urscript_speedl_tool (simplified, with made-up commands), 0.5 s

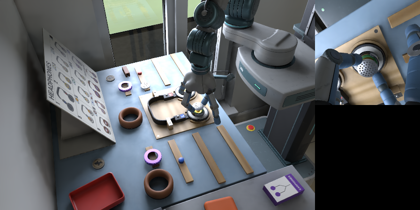R 108 717 725, 0 100 0, -82 0 -58, 35, tips 0 -27 157, 98 0 156, 0 27 157, -98 0 156. Camera 768, -4 70 71, 100 5 0

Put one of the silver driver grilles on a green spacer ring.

speedl(in_tool([0.001, 0.001, 0.026, 0.00, 0.00, 0.00]), a=5)
rq_move(222)
set_thumb([0.000, -0.006, 0.001])
set_index([-0.002, 0.000, 0.000])
set_middle([0.000, 0.008, 0.002])
set_ring([0.000, 0.000, 0.000])
